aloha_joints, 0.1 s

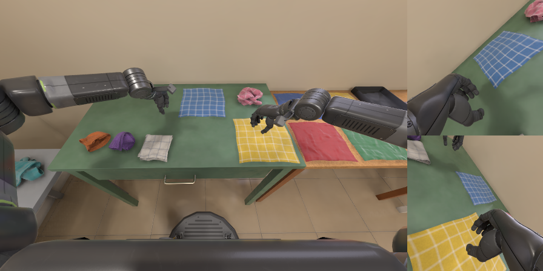R joints 89 65 -100 111 74 -43 18, 462 -238 955, 1 1 -100, 82 57 1, 32, tips 15 24 124, 21 70 125, 4 70 126, -13 71 122, -28 72 109. L joints 98 41 -109 95 61 -53 62, 566 181 971, 1 0 -100, -100 9 -1, 32, tips 15 -23 124, 21 -70 125, 4 -70 125, -13 -71 122, -27 -73 110. Torso joints 333. Base. Head 0 52. Camera 66 -1 1417, 61 0 -79, 0 -100 0
[1.707, 0.721, -1.901, 1.652, 1.062, -0.926, 1.081, 0.33, 0.015, -0.023, 0.124, 0.021, -0.070, 0.125, 0.004, -0.070, 0.125, -0.013, -0.071, 0.122, -0.027, -0.073, 0.110, 1.560, 1.138, -1.753, 1.944, 1.296, -0.747, 0.308, 0.33, 0.015, 0.024, 0.124, 0.021, 0.070, 0.125, 0.004, 0.070, 0.126, -0.013, 0.071, 0.122, -0.028, 0.072, 0.109, 0.333, 0.000, 0.000, 0.000, -0.001, 0.907]

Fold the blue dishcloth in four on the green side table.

[1.711, 0.727, -1.901, 1.666, 1.058, -0.932, 1.088, 0.33, 0.015, -0.023, 0.124, 0.021, -0.070, 0.125, 0.004, -0.070, 0.125, -0.013, -0.071, 0.122, -0.027, -0.073, 0.110, 1.561, 1.146, -1.753, 1.955, 1.292, -0.749, 0.313, 0.33, 0.015, 0.023, 0.124, 0.021, 0.070, 0.125, 0.004, 0.070, 0.126, -0.013, 0.071, 0.122, -0.028, 0.073, 0.109, 0.333, 0.040, 0.000, 0.000, -0.001, 0.907]
